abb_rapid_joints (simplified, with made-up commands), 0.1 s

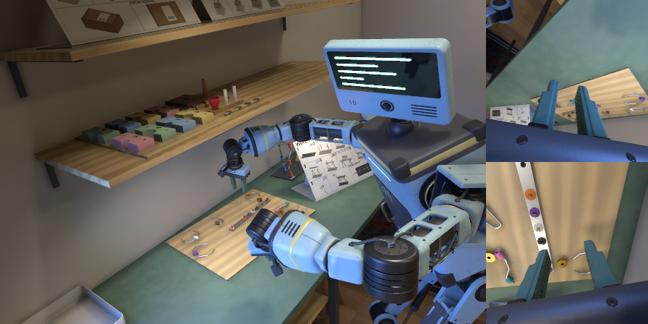R joints 112 50 -98 62 -96 85 -43, 587 -496 142, -3 -18 -98, 82 -56 8, 42. L joints 120 43 -99 95 122 -67 125, 504 126 228, -12 -52 -84, 98 -18 -3, 22. Torso joints 442. Base. Camera 567 994 916, -1 -92 -40, -99 6 -12
T_ROB_R: MoveAbsJ [111.5,50.1,-98.5,61.6,-96.2,85.5,-43.0], v10, fine, tool0;
T_ROB_R: g_MoveTo 41.9;
T_ROB_L: MoveAbsJ [119.6,42.6,-99.0,94.8,122.2,-66.6,125.0], v10, fine, tool0;
T_ROB_L: g_MoveTo 22.0;
Set_torso [442.3];
Set_base [0.0,0.0,0.0];

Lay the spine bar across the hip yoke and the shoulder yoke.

T_ROB_R: MoveAbsJ [108.3,46.7,-99.3,61.0,-95.0,88.1,-35.2], v300, fine, tool0;
Set_base [0.0,-0.1,0.0];
